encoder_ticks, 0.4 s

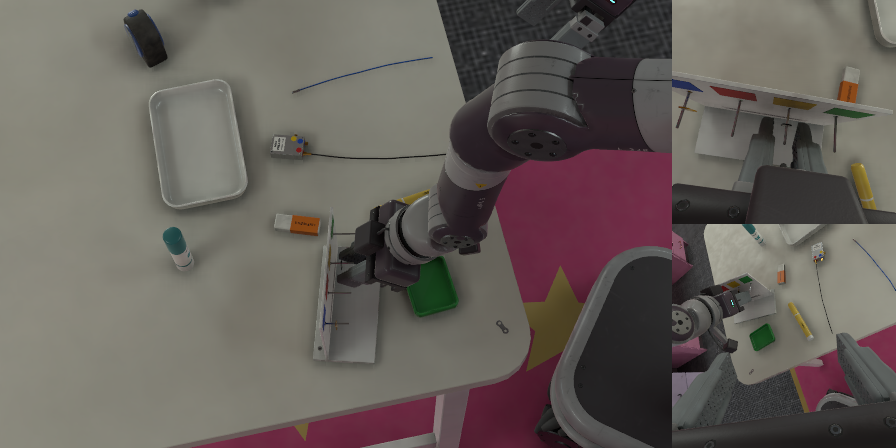R joints -25 7 39 118 -37 -29 -135, 397 43 289, 43 53 -73, 42 -84 -35, 94. L joints 15 46 45 82 9 -28 -2, 506 323 83, 52 21 -83, 38 -93 0, 21. Torso joints 858. Camera 218 765 1400, 23 -34 -91, -89 -46 -6
1758,2123,2497,3388,1631,1718,512,94,2215,2575,2558,2984,2150,1730,2029,21,858

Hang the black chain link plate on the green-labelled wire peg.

1758,2123,2497,3388,1631,1718,512,94,2216,2579,2555,2980,2150,1734,2028,15,858
